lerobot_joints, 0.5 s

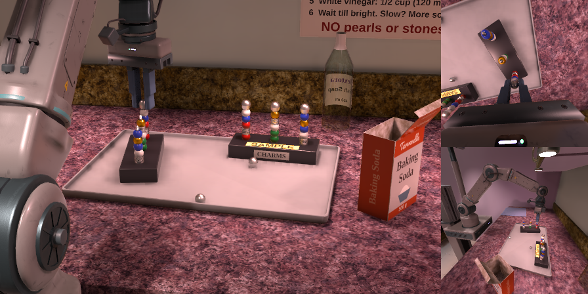R joints 3 41 9 74 -7 65 -158, 671 23 110, 0 -1 -100, 25 97 -1, 17. Torso joints 544. Base. Camera -440 -298 494, 91 14 -39, 15 -99 -1
{"j1.pos": 3.3, "j2.pos": 41.3, "j3.pos": 9.5, "j4.pos": 73.9, "j5.pos": -7.4, "j6.pos": 65.3, "j7.pos": -158.5, "grip.pos": 15, "t1.pos": 543.5, "forward.pos": 0.0, "left.pos": 0.0, "turn_left.pos": 0.0}

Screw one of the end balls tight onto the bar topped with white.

{"j1.pos": -3.9, "j2.pos": 41.3, "j3.pos": -2.7, "j4.pos": 73.5, "j5.pos": 1.6, "j6.pos": 65.5, "j7.pos": -110.9, "grip.pos": 14, "t1.pos": 543.2, "forward.pos": 0.1, "left.pos": 0.0, "turn_left.pos": 0.0}
